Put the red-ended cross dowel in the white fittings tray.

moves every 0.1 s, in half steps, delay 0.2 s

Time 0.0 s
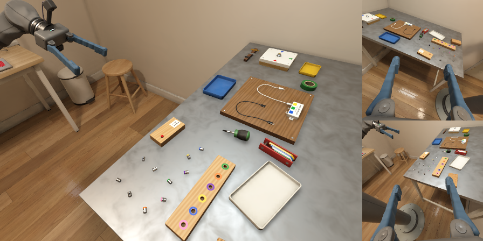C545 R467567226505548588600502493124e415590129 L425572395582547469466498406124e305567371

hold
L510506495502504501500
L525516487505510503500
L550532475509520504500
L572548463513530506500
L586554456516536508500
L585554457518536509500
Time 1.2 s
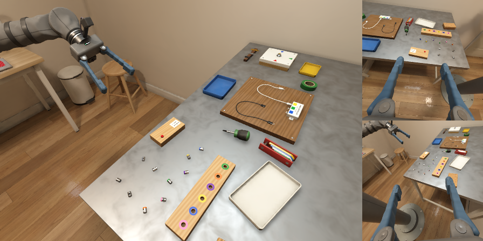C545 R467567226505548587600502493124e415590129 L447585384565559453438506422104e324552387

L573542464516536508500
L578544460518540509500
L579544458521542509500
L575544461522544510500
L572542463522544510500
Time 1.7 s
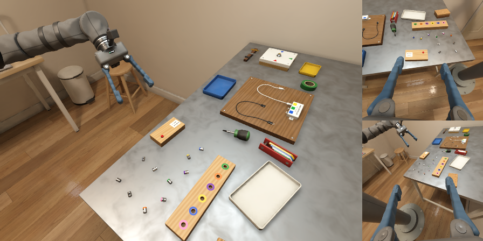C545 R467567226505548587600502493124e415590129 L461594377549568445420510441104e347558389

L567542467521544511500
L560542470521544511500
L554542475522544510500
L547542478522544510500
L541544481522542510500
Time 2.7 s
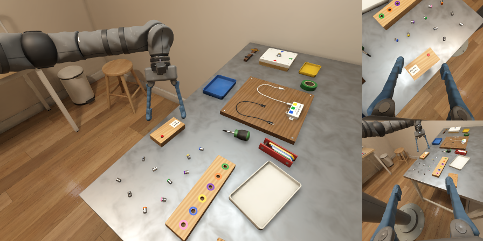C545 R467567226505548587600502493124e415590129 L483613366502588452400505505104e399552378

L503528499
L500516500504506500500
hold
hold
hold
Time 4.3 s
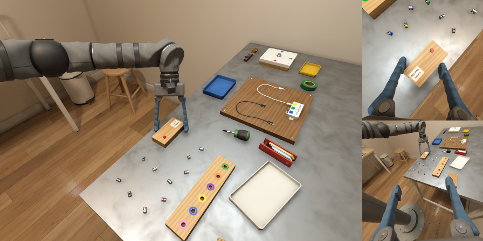C545 R467567226505548588600502493124e415590129 L486627365499589453400500503091e408555370

L490498501474456495500
L486498503477456495503
L484498502478454493500
L481498504478456490490
L468498513474468488488
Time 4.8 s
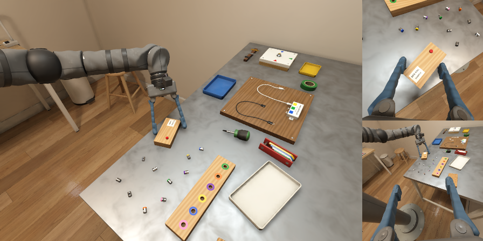C545 R467566226505548588600502493124e415590129 L484626365517578440404500472091e396564374

L454496523471482486479
L440496526468496484500
L431496522468504484486
L435500512471508486500
L447498504476508489500
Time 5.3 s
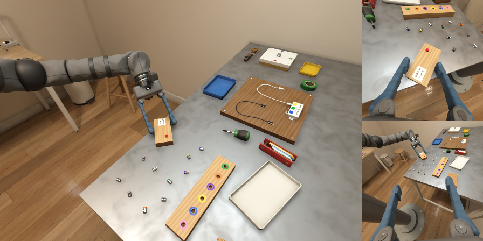C545 R467566226505548588600502493124e415590129 L477625368536564432412500453071e378572378

L468498498
L484498499492502497500
hold
hold
hold
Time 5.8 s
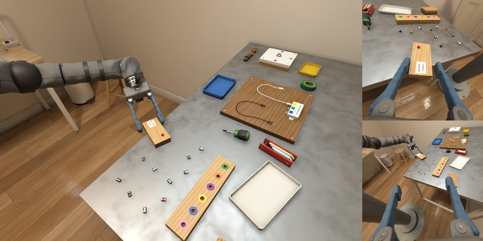C545 R467567226505548588600502493124e415590129 L467625369538551422410500457069e372574379

L501500506500496500500
L501500510500492500500
L502500516500488500500
L502500516500488500500
hold
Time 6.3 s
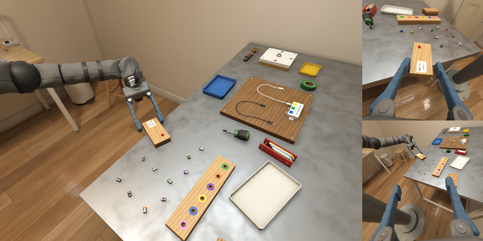C545 R467567226505548588600502493124e415590129 L467625370540550423411500454069e372574379

hold
hold
L500500500500498500460
L500500500500500500460
L500500500500500500460
L500500500500500500460
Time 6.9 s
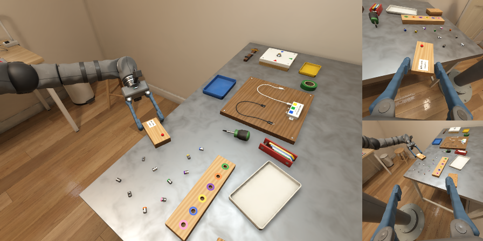C545 R467567226505548588600502493124e415590129 L467625372543550425413500450069e369574379

L500500500500500500490
L500500500500500500490
L500498500500500500490
L504482498498498499500
L510464492497496498500
L534444474492490497500
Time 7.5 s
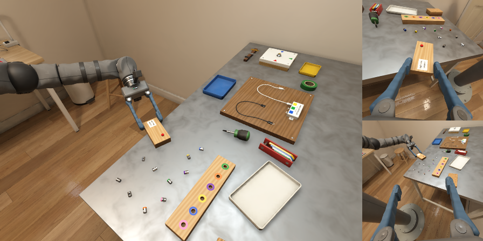C545 R467567226505548588600502493124e415590129 L467625372543550425413500450059e369574379

L557436453489486498500e500518488
L580442432487484499500
L592454421487484499500
L598468416487484499500
L602476413486484500500
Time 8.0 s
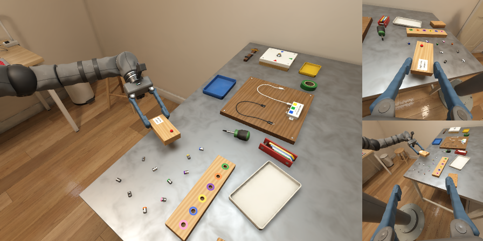C545 R467567226505548588600502493124e415590129 L477614364549546426418497443059e369576378

L603486412487484501500
L605492411486486503500
L605494411486486503500e573528442
L604494413485486505500e574524438
L604496413485484505500
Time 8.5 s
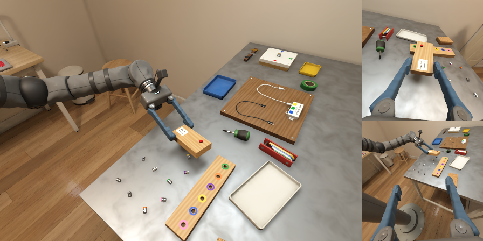C545 R467567226505548588600502493124e415590129 L499610346557539427424490436059e380582370

L604494413484484506500
L603496412483482508500
L603494412480480509500
L602496413476478511500
L599494417474476511500
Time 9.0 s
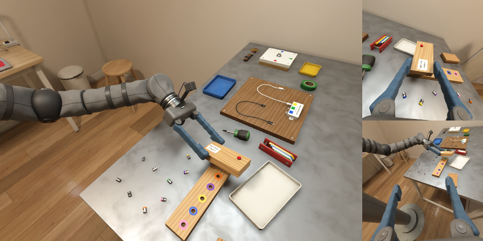C545 R467567226505548588600502493124e415590129 L521609327563533430432479430059e397586357

L582494432471476515500
L560492451470476514500
L534496474472480513500
L515498488479486510500
L504498498
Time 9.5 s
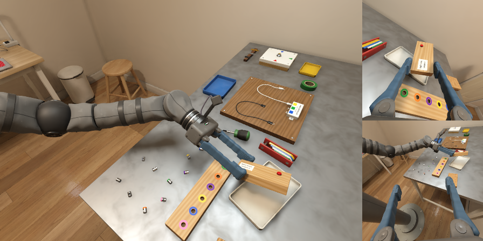C545 R467567226505548588600502493124e415590129 L538608312571526434447459426059e409586343

L500498500494496501500
hold
hold
L500500500500500500500
hold
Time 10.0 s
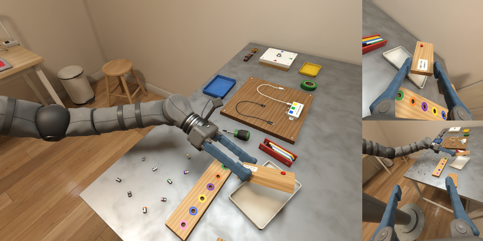C545 R467567226505548588600502493124e415590129 L539607312573524436452452427059e409588340

hold
L500500500484494514500e503502492
L500498500466488530500e502504489
L500500500441482550500
L500500500425476564500
L500500500412470577500
L501498498405468584500
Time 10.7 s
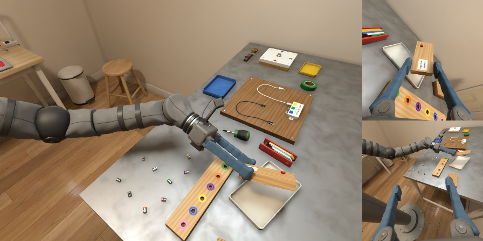C545 R467567226505548588600502493124e415590129 L539607312573524436464434434059e409588339

L500498500400466588500
L500500500398466587500
L500500500397466588500e503506485
L498500499397466588500e504506483
L500500500398466587500e504506483
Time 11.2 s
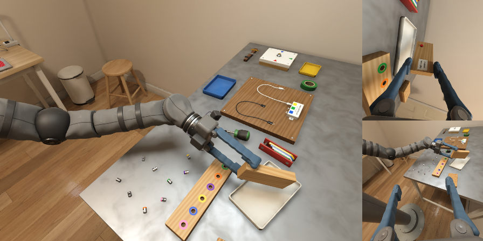C545 R467567226505548588600502493124e415590129 L539607312573525436525404492059e409588338

L500500500402468584500e503504485
L500498500413472575500
L500500500429476561500
L500500500455484540500
hold
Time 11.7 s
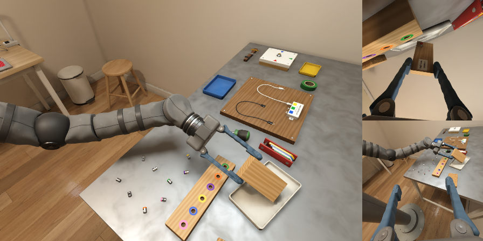C545 R467567226505548588600502493124e415590129 L539607312573524436567454559059e410589334

L500498500491498506500
hold
hold
hold
hold
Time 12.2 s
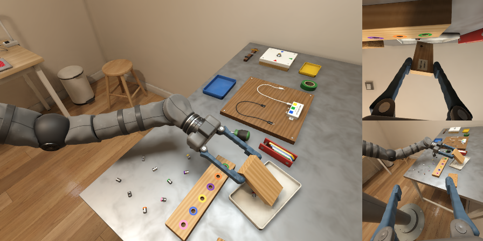C545 R467567226505548588600502493124e415590129 L539607312573524436568480570059e410590334

hold
hold
hold
hold
L500488500511504490500
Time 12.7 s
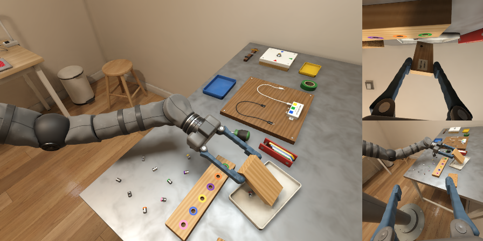C545 R467567226505548588600502493124e415590129 L539607312573524436568480570059e410590334

L500478500524508477500
L500478500544514462500
L500488500561520447500
L500496500578526431500
L500500500590530420500
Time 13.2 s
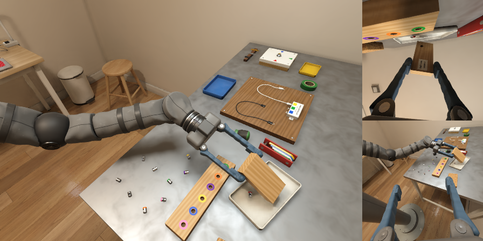C545 R467567226505548588600502493124e415590129 L539605312573524436568465565059e410589335

L500500500598532416500e499496509
L500500500600534412500e499498509
L500500500603534412500e499496509
L500500500601534410500e498496511
L500500500601534410500e497496512
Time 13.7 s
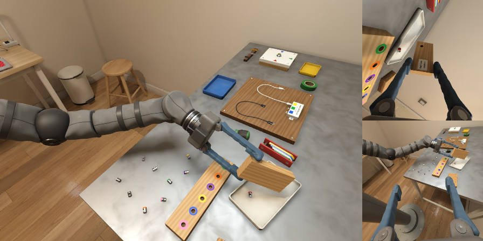C545 R467567226505548588600502493124e415590129 L539604312573524436538408509059e410588338

L498500499600534412500e498496511
L500500500590530420500e496498509
L499498502576524435500e497498508
L499500502553518458500
L496502502537514479500
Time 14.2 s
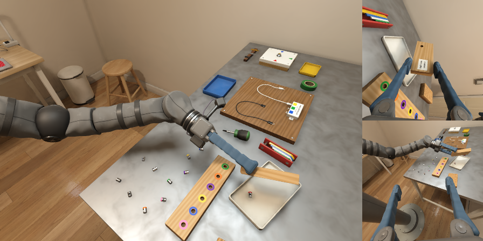C545 R467567226505548588600502493124e415590129 L539605312573524436474424441059e409588340

L490504508530516494500
L480504516532520499500
L468506527535526501500
L460508536535530501500
L451508542533534500500
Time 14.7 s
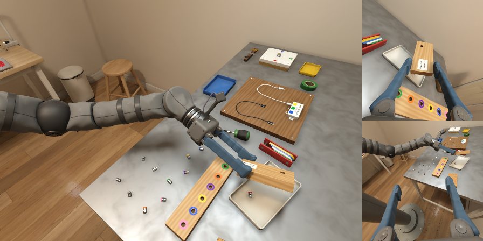C545 R467567226505548588600502493124e415590129 L538605313569531435453452426059e410585344

L448504547533536500500
L444498550531538501500
L440490552531538501500
L439488553528540501500
L439484553527542499500
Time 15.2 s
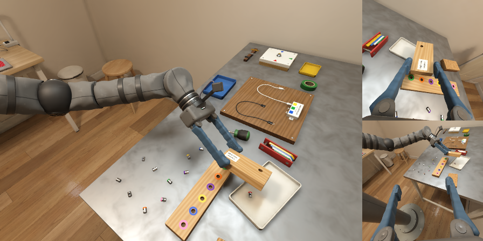C545 R467566226505548588600502493124e415590129 L528606321554548431435471429059e410575354

L439486553526542500500
L439486553524542499500
L439486553524542499500
L439484553524544499500
L440484552524544499500
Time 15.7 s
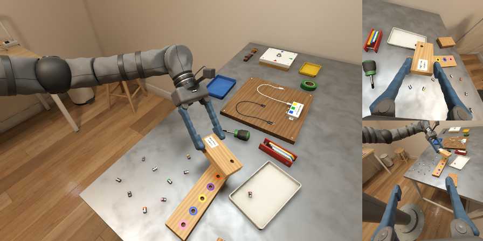C545 R467567226505548588600502493124e415590129 L515604332533562429417484446059e412563363

L443484551523544498500
L444486550523544498500
L448486547521544497500
L449486546521544497500
L452486545521544497500
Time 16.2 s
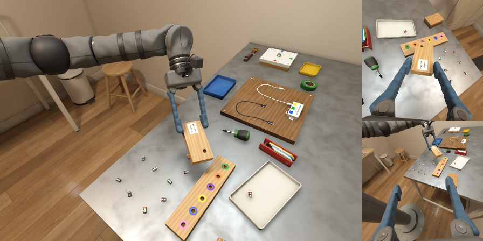C545 R467567226505548588600502493124e415590129 L503601343513574434404493473059e413551367

L454488542521544497500
L456490538519544496500
L460494536519544496500
L463498535519544496500
L467504533518544495500
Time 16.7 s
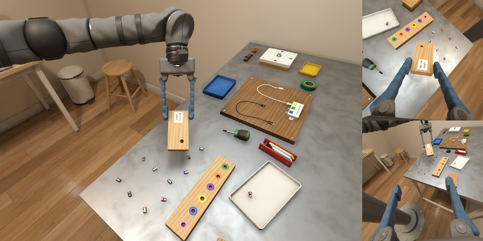C545 R467567226505548588600502493124e415590129 L493598353496583445400498503059e414541369

L470508531519544493500
L473514528517544492500e493492507
L476516523518546490500
L480522520517546492500
L485524516517544489500
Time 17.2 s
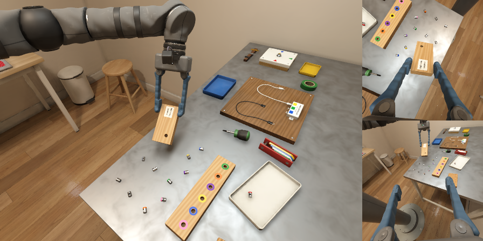C545 R467567226505548588600502493124e415590129 L486599360485590460406500535059e414536371

L489528514515542491500
L492532512514538490500
L501538510510528492500
L508544513510518492500
L519554522510510492500
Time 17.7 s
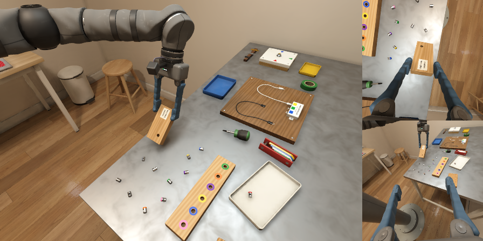C545 R467566226505548588600502493124e415590129 L483605363481595476422500562059e412536372

L530560531511504490500
L532570535512500489500
L528574530513500487500
L520568520512500489500
L515556514509500489500
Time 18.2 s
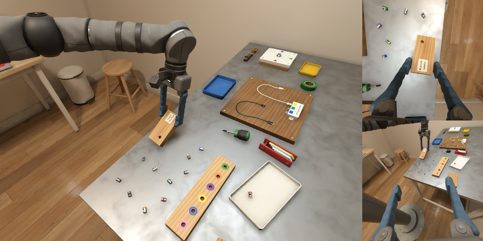C545 R467567226505548588600502493124e415590129 L487616368485598484427500569059e414541369

L507536507507500493500
hold
hold
hold
hold
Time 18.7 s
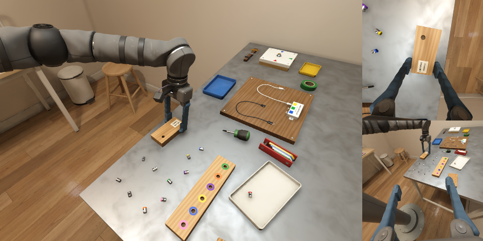C545 R467566226505548588600502493124e415590129 L489626371491599490427500569059e414546368

L502502501501500498531
hold
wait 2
L500500500500500500500
hold
L498488499
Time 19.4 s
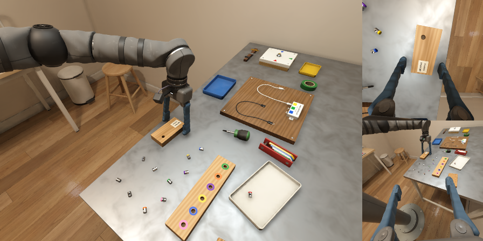C545 R467567226505548588600502493124e415590129 L490626371491599491427500569090e414546368

L498470499
L492440497502500497500e477478528
L484410492504500491500
L469396485508500484500
L455396478513500473500
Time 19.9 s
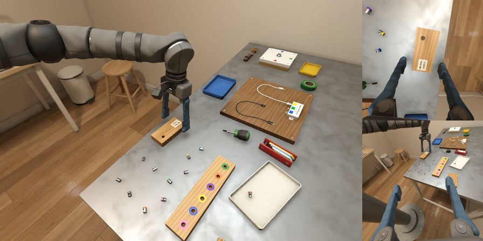C545 R467567226505548588600502493124e415590129 L489620370492599491427500569090e412544370

L442410472517500466500
L431424467518500461500
L429440466517500463500
L435456468511500472500
L453472474508500481500
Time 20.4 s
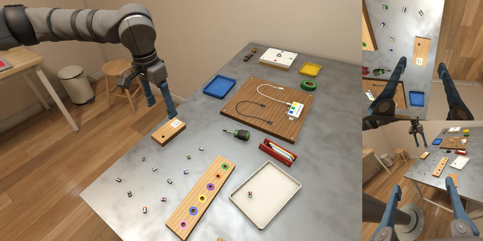C545 R467566226505548588600502493124e415590129 L479601366514599503428508569090e392538385

L472486484
hold
hold
hold
hold
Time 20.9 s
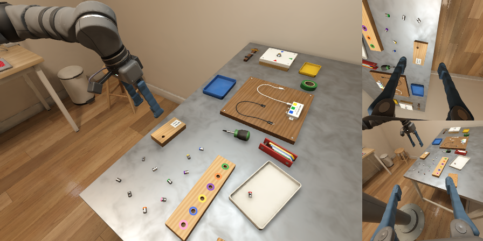C545 R467567226505548588600502493124e415590129 L471596362525596508429513570090e378537391

hold
hold
hold
hold
hold
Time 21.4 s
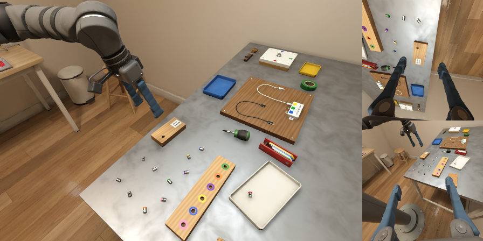C545 R467567226505548588600502493124e415590129 L471596361525597508429513570090e378537391

hold
hold
hold
hold
hold
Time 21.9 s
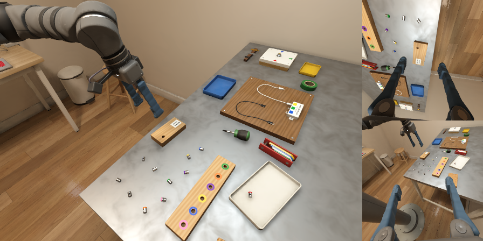C545 R467566226505548588600502493124e415590129 L471596361525597508429513570090e378537391

done
